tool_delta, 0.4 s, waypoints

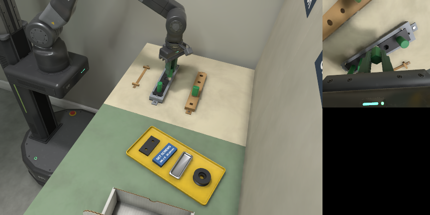R 93 674 884, 1 100 0, -73 1 -68, 21. Base. Camera 773, 6 72 70, 100 -8 0

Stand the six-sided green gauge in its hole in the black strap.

R491531507499500503479 B500500500
